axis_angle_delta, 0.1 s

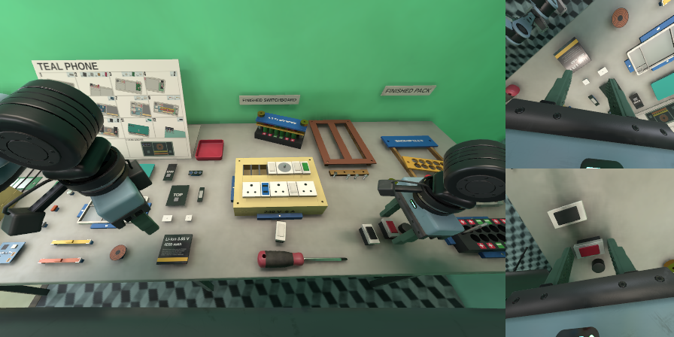R 373 -331 34, 0 0 -100, 100 -2 0, 55. L 356 209 125, 0 1 -100, 73 68 0, 55. Base. Head 0 50. Camera 204 0 447, 64 0 -77, 0 -100 0

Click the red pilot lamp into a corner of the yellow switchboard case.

right position: 0.0 0.0 0.0; gripper: 1.5
left position: 0.0 0.0 0.0
base: 0.0 0.0 0.0
head: 0.1 -0.1
